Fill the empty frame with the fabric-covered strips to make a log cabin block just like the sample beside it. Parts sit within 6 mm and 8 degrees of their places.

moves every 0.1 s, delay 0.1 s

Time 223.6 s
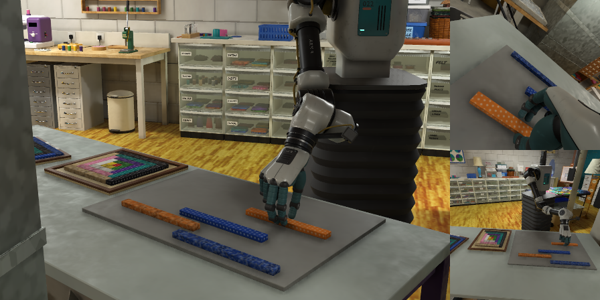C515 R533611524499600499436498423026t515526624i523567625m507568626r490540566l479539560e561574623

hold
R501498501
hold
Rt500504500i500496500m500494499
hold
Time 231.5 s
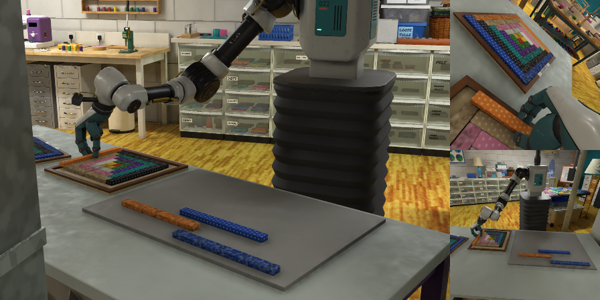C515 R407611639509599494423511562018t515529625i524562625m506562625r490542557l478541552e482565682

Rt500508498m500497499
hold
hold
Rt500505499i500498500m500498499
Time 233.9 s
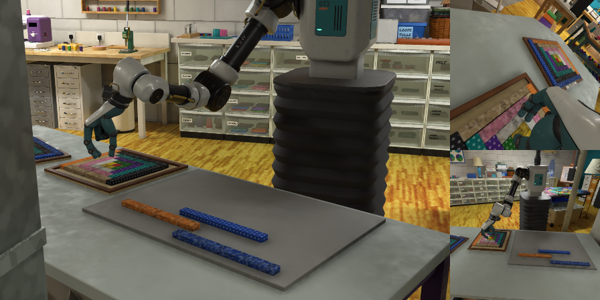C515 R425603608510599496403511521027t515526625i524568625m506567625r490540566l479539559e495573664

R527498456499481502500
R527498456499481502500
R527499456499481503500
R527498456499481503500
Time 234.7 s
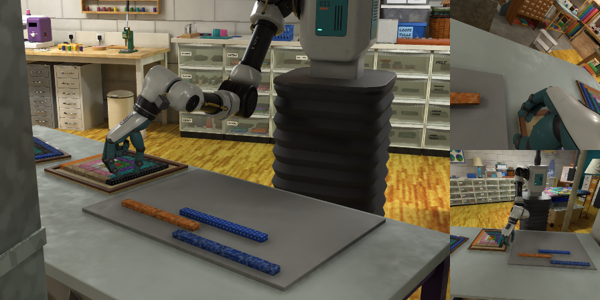C515 R446603571505600499406504467027t515526625i524568625m506567625r490540566l479539559e513572642

R527498456499481502500
R527499457499481502500
R527499457499481502500
R526501458499482502500
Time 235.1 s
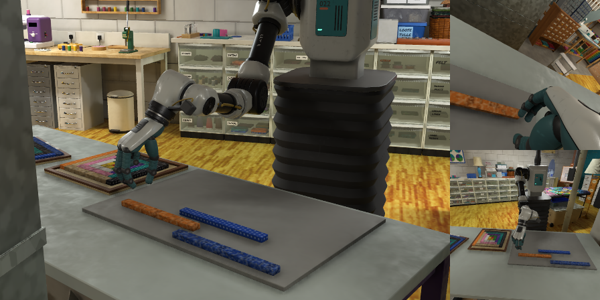C515 R457603552502600499418501442027t515526625i524568625m506567625r490540566l479539559e519567633

R523503462499484502500
R520505469499486502500
R514506478499490502500
R509507487499494501500
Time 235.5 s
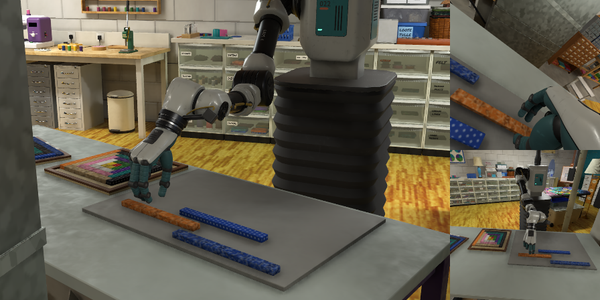C515 R465605538499600499432499427027t515526625i524568625m506567625r490540566l479539559e521561626

R505509494
R502510499
R501509501
R501506501
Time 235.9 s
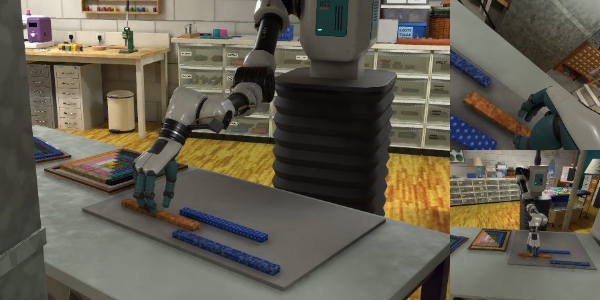C515 R467610535499600498436498423027t515526625i524568625m506567625r490540566l479539559e521560625

R501502501
hold
hold
hold
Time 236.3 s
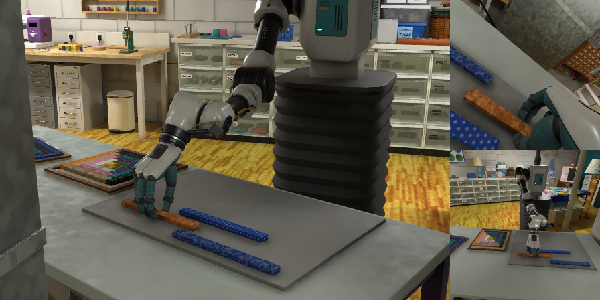C515 R467612535499600498436498423027t515526625i524567625m506567625r490540566l479539559e521560625

hold
Rt500503500i500497500m500497500
Rt500506500i500495500m500495500
Ri500494500m500495500
Rt500505500i500494500m500495500
Rt500503499i499498499m500499499
Rt501508498i499497499m500497499r500500498l500500499
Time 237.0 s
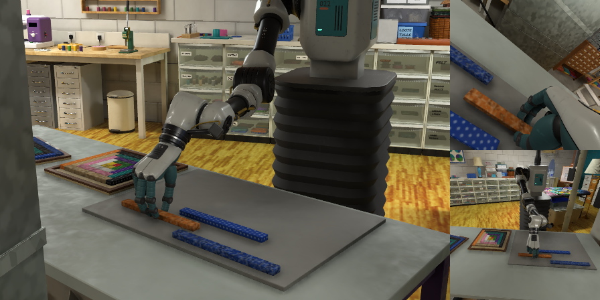C515 R467611535499600498436498423019t515529625i524563626m506563626r490540566l479539559e521560625

Rt501509497m500497498r500500497l501500497
R502495500t501509498i499496499m500496499
R502491500r500500497l501501497
R501487500r500500497
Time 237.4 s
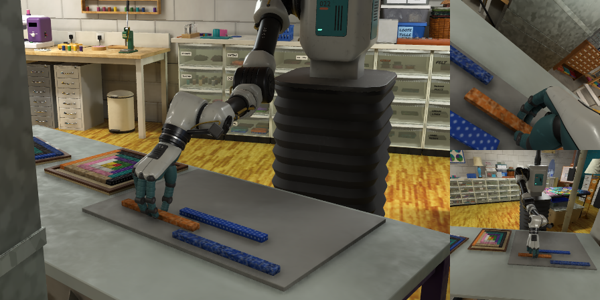C515 R467611535499600498436498423018t515530624i524563626m507563626r490540563l479539557e521560625

R501484501l500500498
R497484505r500500497l500500498
R492487511
R483490521
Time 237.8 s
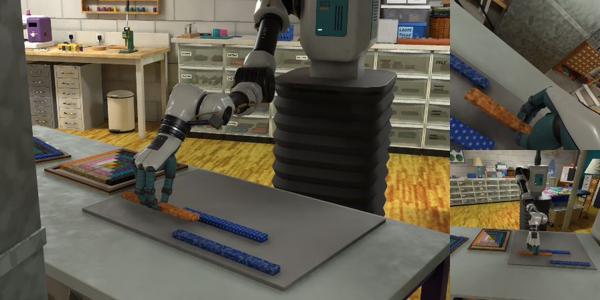C515 R466605536499600498436498423018t515530625i523563626m507563626r490540560l479540554e521561626

R475492529501500500500r500501498l500501499
R468494536501500499500
R463496541501500499500
R462497544m499495498r500502499
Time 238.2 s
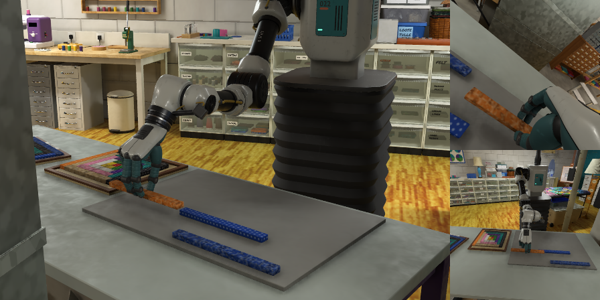C515 R454603548499600499436499423018t515530625i523563626m507563626r490541558l478541553e513566635

R462497543501500500500
R462498543501500499500
R462498543501500499500
R463498543
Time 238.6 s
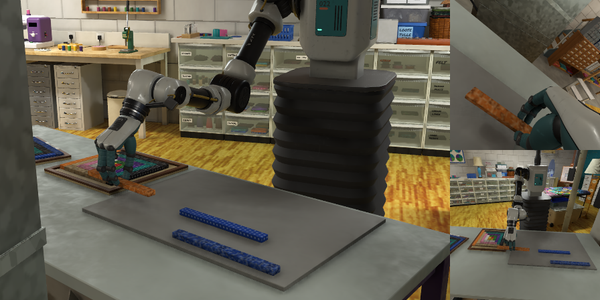C515 R438603566501600500436500423018t515530625i523563626m506563626r490543557l478541553e500569649

R462497543501500500500
R462499543501500499500
R462500543501500499500
R465502541
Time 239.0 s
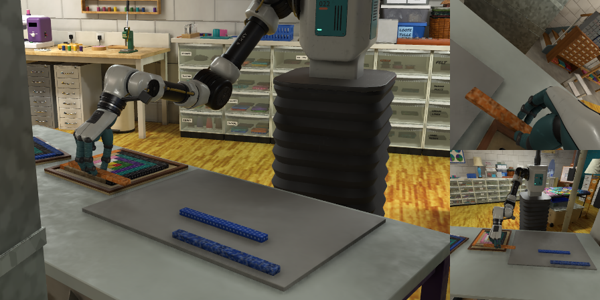C515 R421603584502600501436502423018t515530625i523563626m506563626r490543557l478541553e488566662

R470503535
R477504526
R484505519501500500500t500508498i500495499
R493503510
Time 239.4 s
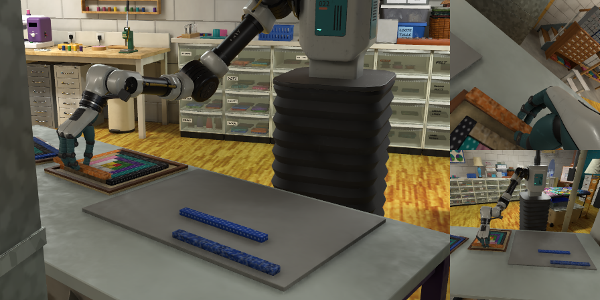C515 R409605597502600502436503423018t515530625i523563626m506563626r490543557l478541553e481563670

R498500504
hold
hold
R502503501497500502500
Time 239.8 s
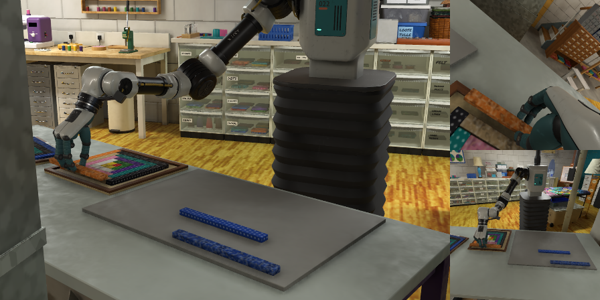C515 R407607599502600503436503423018t515530625i524563626m506563626r490543557l478541553e481563671

R502507502495500503500
R504507505496500502500
R505502506
R505500505500500499500
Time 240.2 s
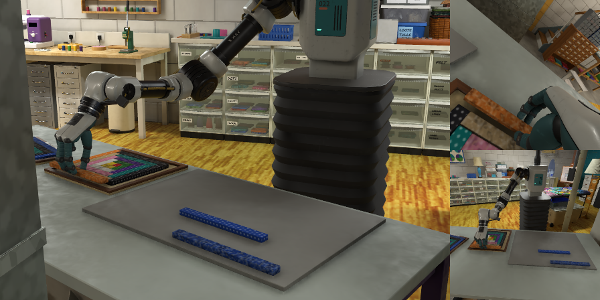C515 R408609600500600498436498423018t514530625i524563626m506563626r490543557l478541553e482565676

R504499502502500497500
R501500500505500495500
R500501498508500494500
R499501497508500494500
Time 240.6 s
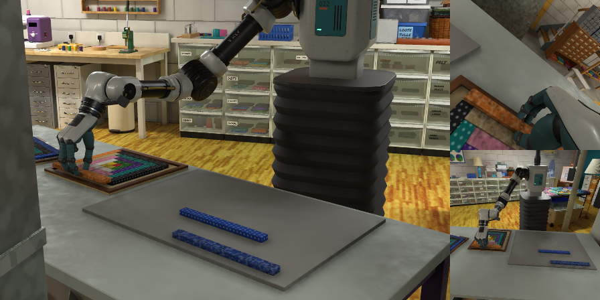C515 R409610601505600502436505423018t515530625i524563626m506563626r490543557l478541553e481563671

R500499498507500495500
R501499499504500497500
R501498500
hold
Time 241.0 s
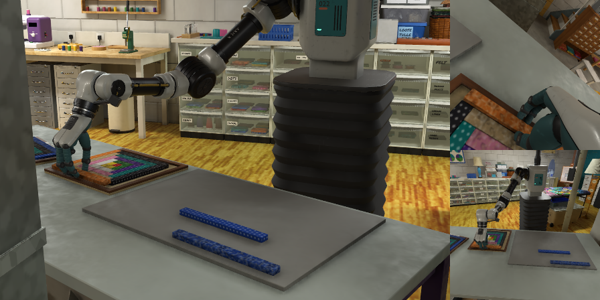C515 R408611600511599510437515424018t514530625i524563626m506563625r490543557l478541553e480560664

R501498501500500500500
hold
hold
Rt500506498i500497499m500497499
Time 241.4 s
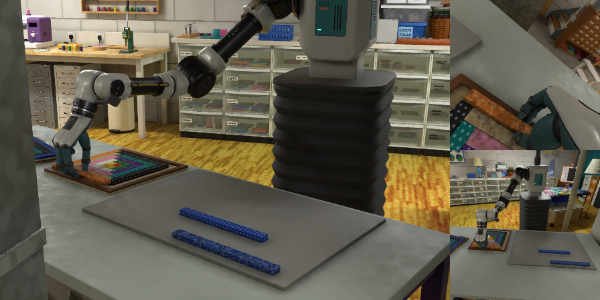C515 R408611600511599511437515424018t514530625i524563626m506563625r490543557l478541553e480560664

Rt500502500i500499500m500499500
Rt500499500i500501500m500501500
Rt500497500i500503500m500503500
Rt500496500i500505500m500505500
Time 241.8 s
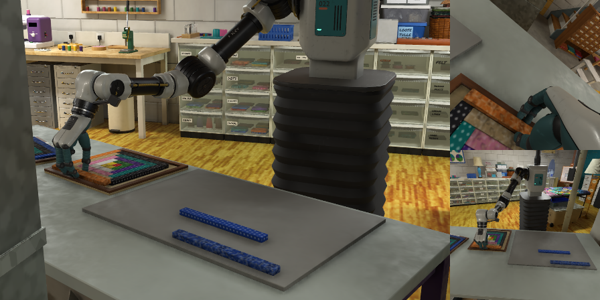C515 R408611600511599511437515424021t514528625i524564626m506564626r490543557l478541553e480560664

Rm500504500
Rm500502500
Ri500502500
R502497501i500502500
R502492501
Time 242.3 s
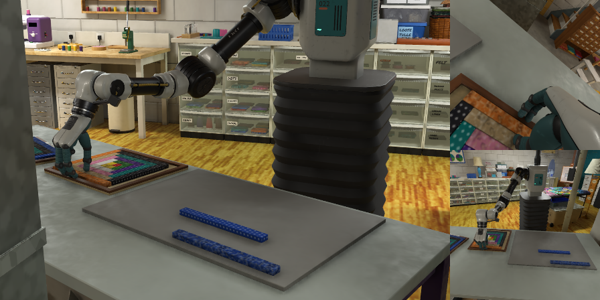C515 R408611600511599511437515424028t514525625i524568626m506568626r490543557l478541553e480560664

R502486500r500499502l500500501
R507483496499501501500t501501500i500499500r500500503
R515484491499503501500r500498506l501497503
R526487485498505502500r500500504l501497503
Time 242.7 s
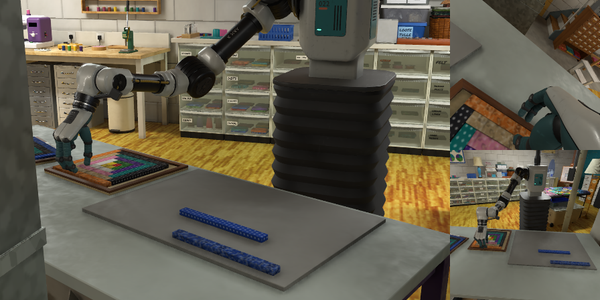C515 R410606599510599510436514425028t514525625i524568626m506568626r490542559l478541553e480560665

R534490479498506503500r499500503l501498503
R541493475497507504500r500500502
R545495472497509505500r500500502l500500501
R546498472497509505500l500500501
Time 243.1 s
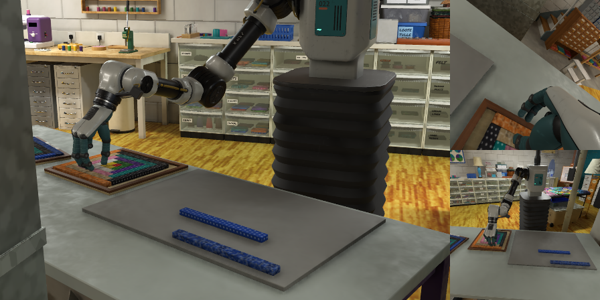C515 R426603588505600505427507432027t515526625i524568626m506568626r490541564l479538557e492570663

R545500472497508504500r500499501
R540501475497507504500l500501501
R535501478497506504500r500499501
R526500484498505503500l500501501
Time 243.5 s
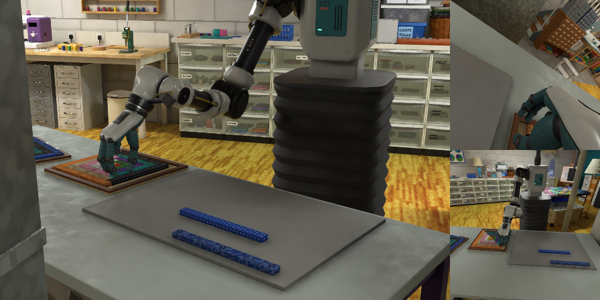C515 R443604577500600500420499440027t515526625i524568626m506568626r490540565l479538558e508576655

R518500489499503501500l500500501
R508499495l500500501
R503499499500501500500
hold
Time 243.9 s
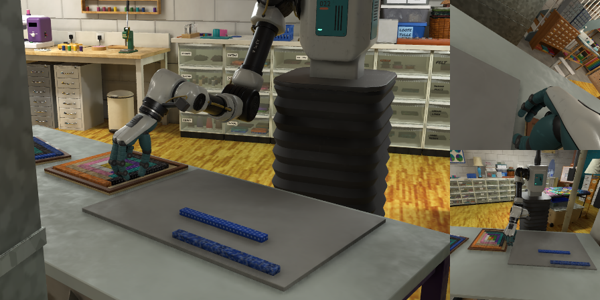C515 R447604574498600499418498443027t515526625i524568626m506568626r490540566l478539559e512577653

hold
hold
hold
B502503505
B506513518
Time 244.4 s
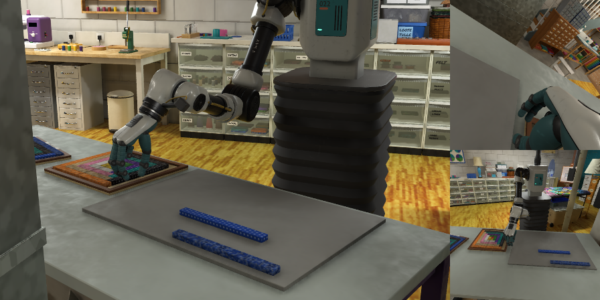C515 R448604574499600499418498443027t515526625i524568626m506568626r490540566l478539559e513577652

B511526536
R505498496 B515537551
B519544561
B519545563
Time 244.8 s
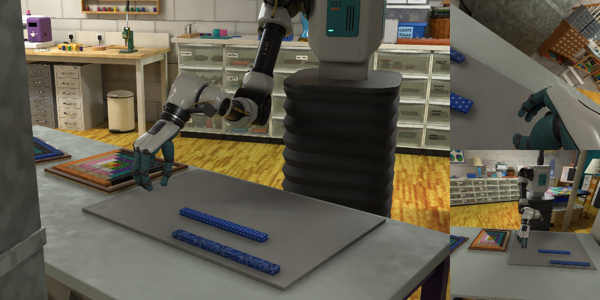C515 R473604546499600499426498432027t515526625i524568626m506568626r490540566l478539559e527577632

B517541557
B513532544
R496498506499500500500 B508518526
hold
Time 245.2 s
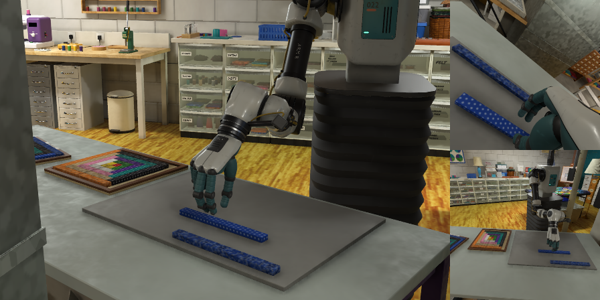C515 R501604521498600499436498423027t515526625i524568626m506568626r490540566l478539559e542577615

R496499503
hold
hold
hold
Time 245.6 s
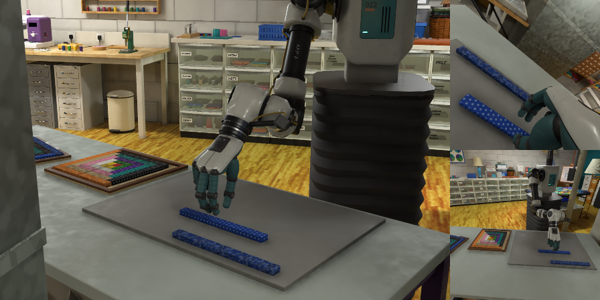C515 R499604523499600498436498423027t515526625i524568626m506568626r490540566l478539559e542577615

hold
hold
hold
hold
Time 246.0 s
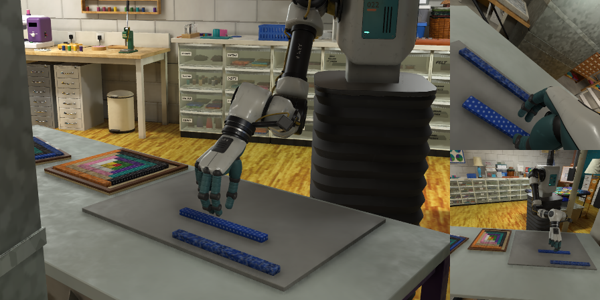C515 R500604522499600498436498423027t515526625i524568626m506568626r490540566l478539559e542577615

R501504501
R502509501
R502512501
R501511501
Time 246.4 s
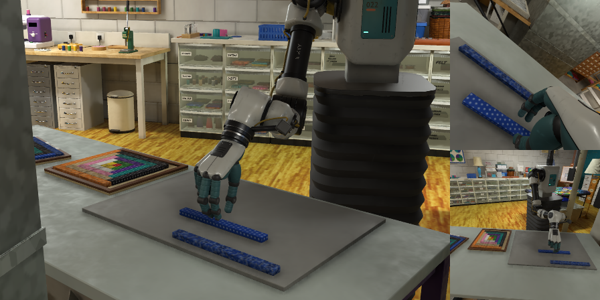C515 R500607522499600498436498423027t515526625i524568626m506568626r490540566l478539559e542577615

R501510501
R501507501
R501503501
hold
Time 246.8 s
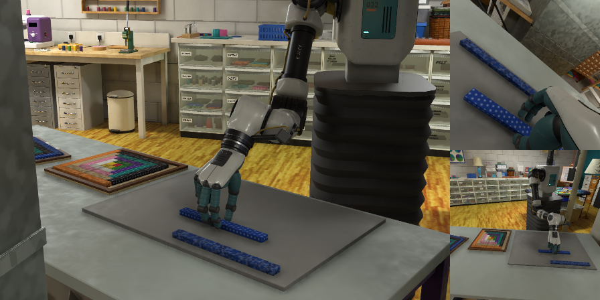C515 R500611522499600498436498423027t515526625i524568626m506568626r490540566l478539559e543578616

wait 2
Rt500507500i500493500m500494500
hold
Rt500506499i500493499m500494499
Ri499497499m500498499
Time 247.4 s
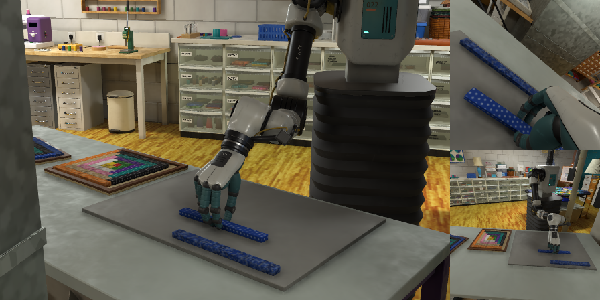C515 R500612522499600498436498423019t515529625i524564626m506564626r490540566l478539559e543578616

Rt501508498i499496499m500497499r500500499l501501499
Rt501511497i499496498m500497498r500500497l501500497
R501496501i499495499l501500497
R501492501t501509498r500500497l500500497
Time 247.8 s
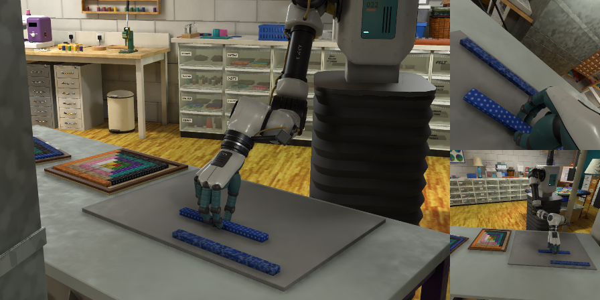C515 R500612522499600498436498423018t515530625i524563626m506563625r490540564l479539557e543578616

R501487500m500496499r500500497l500500498
R501484500i499494498l500500498
R499484503500502500500r500500497l500501498
R496486508500504500500
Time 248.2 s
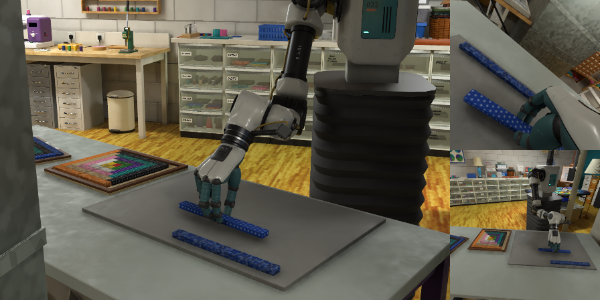C515 R500607522499600498436498423018t515530625i524562626m506563625r491540561l479539555e542577615

R492489515500508501500
R488492522500512501500r499501499l500501499
R485494527500515501500
R482495531500518500500
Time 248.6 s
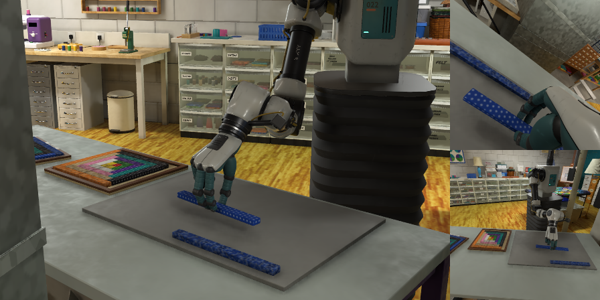C515 R496604529498600498426497433018t515530625i524562626m506563625r490541559l478541553e540579620

R480497533500519500500i500495499r500501499
R479498534500519501500
R480498533500519501500
R480498533501519501500
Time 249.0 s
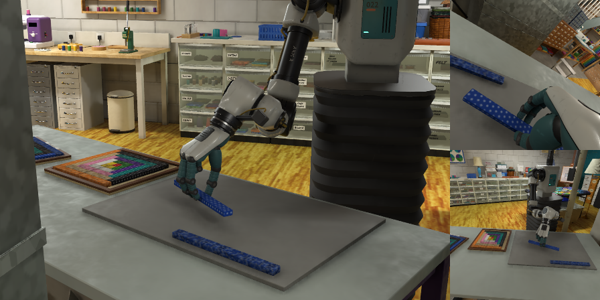C515 R487603542497600499411497455018t515530625i524562626m506563625r490542558l478541553e534580628

R480498533501519501500
R480498533500520501500
R480498534500520501500
R480498533501519501500
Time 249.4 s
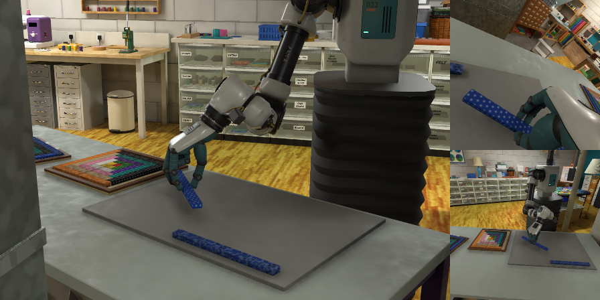C515 R478603556496600499402496482018t515530625i525562626m506563625r490542558l478541553e527580635

R480498533501519501500
R480499533500519501500
R480498533500519501500
R480498533501519501500
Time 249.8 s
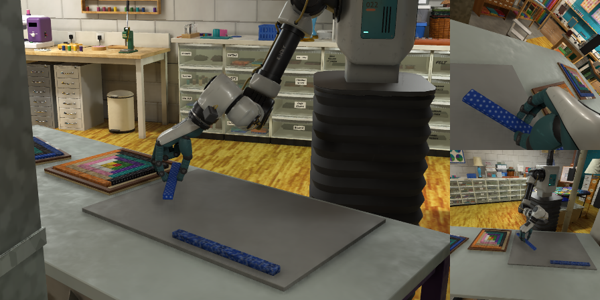C515 R469603570495600501401494510018t515530625i525562626m506563625r490542558l478541553e518577643

R480498533501520501500
R480498533500519500500
R480499533500519500500
R480500532500519501500
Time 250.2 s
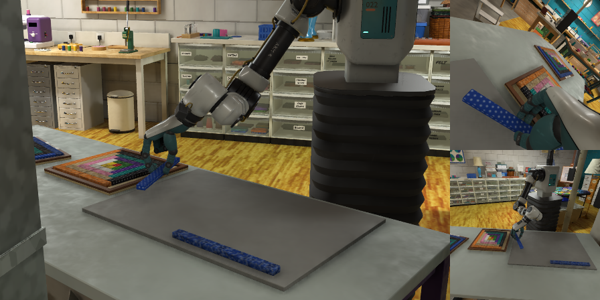C515 R460603584495600503407494537018t515530625i525562626m506563625r490542558l478541553e508571650

R481502531501518501500
R483503527501516501500
R487504521500513501500
R492505515500509500500
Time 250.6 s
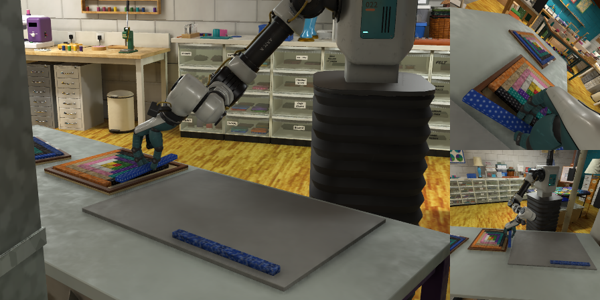C515 R452605596494600504419493558018t515530625i525562626m506563625r490542558l478541553e501565656

R496504509500505500500
R499501503
R500499501
hold
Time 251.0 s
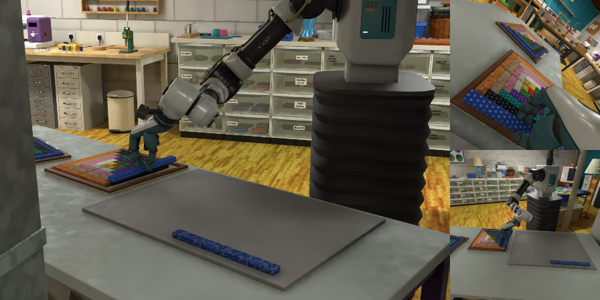C515 R450607599494600505423493564018t515530625i525562626m506563625r490542558l478541553e500563657

hold
R500503500498502498500
R499508500496503497500t502509498r500501499
R497508503497502498500
